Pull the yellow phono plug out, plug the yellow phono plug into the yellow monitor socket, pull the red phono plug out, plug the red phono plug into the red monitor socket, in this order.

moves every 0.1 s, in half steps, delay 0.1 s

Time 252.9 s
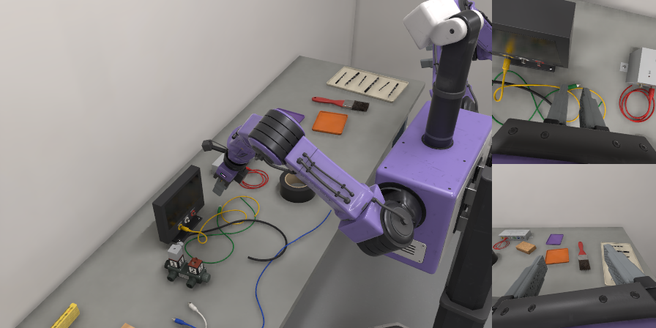C539 R637708644413528540538487591094e627645586 L470755539463591521550500587022e507657463

L580512622
L579514620501500502500
L576516620
L568526615
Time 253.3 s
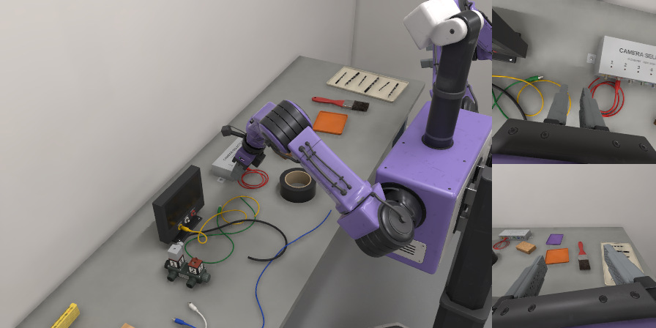C539 R637708644413528540538487591094e627645586 L483757559463590521550501587022e514663479

L547544601
L522560582
L498568557e503588544
L484566537
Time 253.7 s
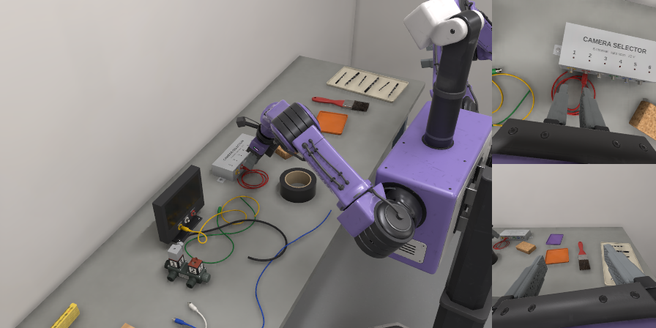C539 R638708644413528540538488591094e627645586 L490764575463590521550501587022e518676491

L481556522
L482542512
L487526506
hold
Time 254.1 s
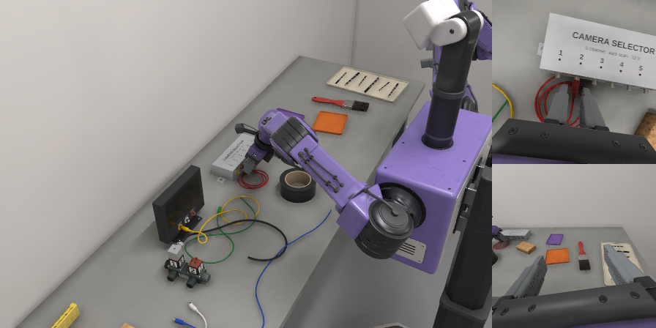C539 R637708644413528540538487592094e627645586 L487772579463590521550500587022e518685494

hold
hold
hold
L500500500
L500500500500500500478
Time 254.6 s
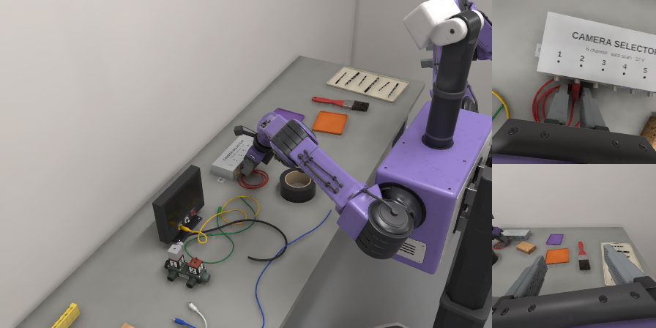C539 R637708644413528540538487592094e627645586 L487773579463590521550500587022e517685494

hold
hold
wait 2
L505500497
L512500492e493494493
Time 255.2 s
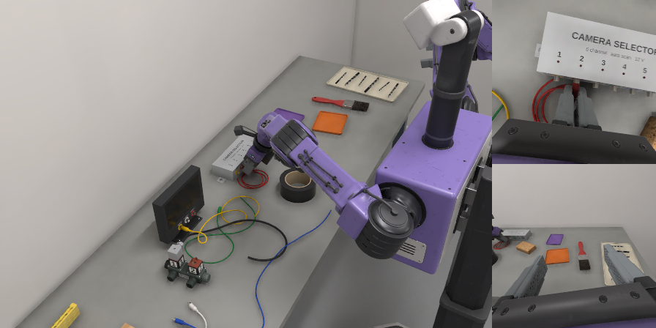C539 R637708644413528540538487592094e627645586 L487773579462590521550500587009e517685494

L520500487e493488493
L528498481e494482492
L534486475e498466487
L530466470
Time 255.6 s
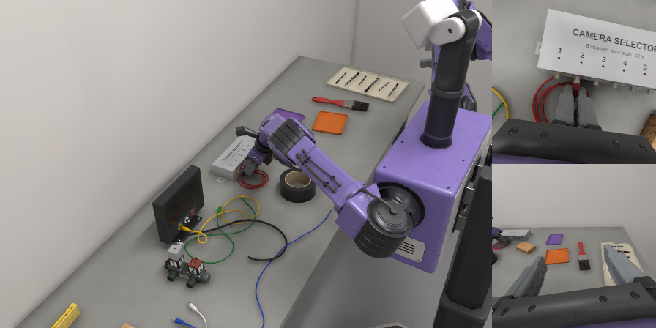C539 R637708645413528540538488592094e627645586 L489774578462590522550500587009e517684493

L510434472
L493408471
L481384469
L476368461
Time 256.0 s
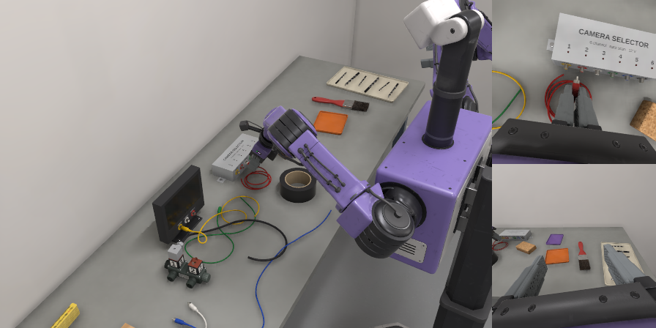C539 R637708644413528540538488592094e627645586 L490761573462590522550500587009e515672487

L468364449
L461372435
L447394415e479426405
L436420398e474436394
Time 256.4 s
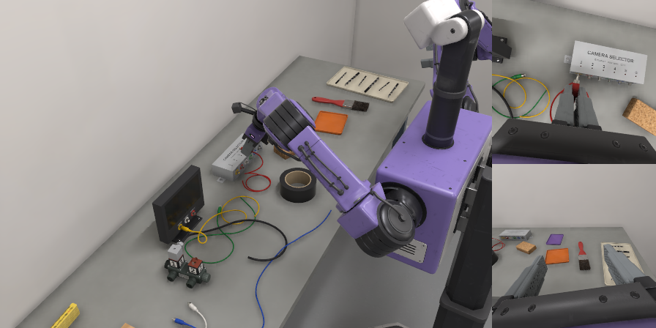C539 R638708644413528540538488592094e627645586 L485741564462590522550500587009e512659474

L426450383e470452388
L423476376e466468385
L421506372e465484391
L422532377e464498401
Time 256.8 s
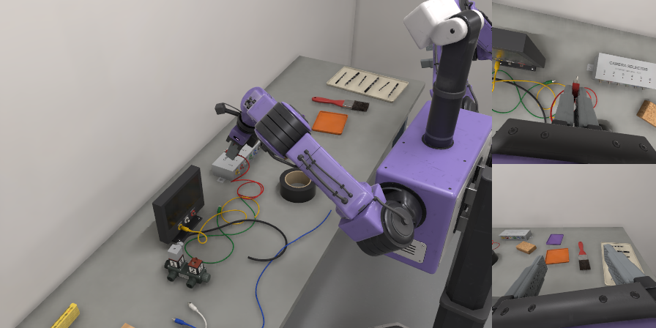C539 R637708644413528540538487592094e627645586 L474735545462590522550500587009e507653456

L425560386e464512418
L433584401e465524437
L441606417500500500500e464536461
L451620432e465544480
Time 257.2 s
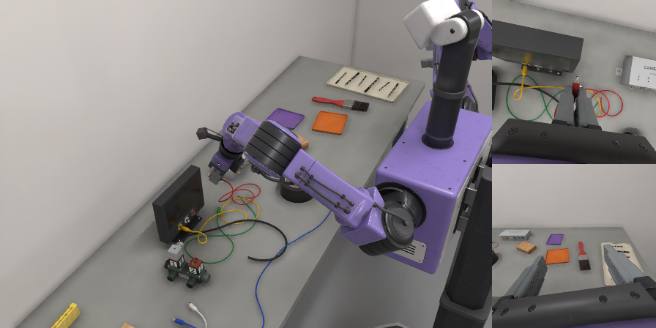C539 R637708644413528540538487592094e627645586 L464744529463590522550500587009e503654447

L461620446e466548496
L469610461e470546506
L475588471e477538508
L484566480
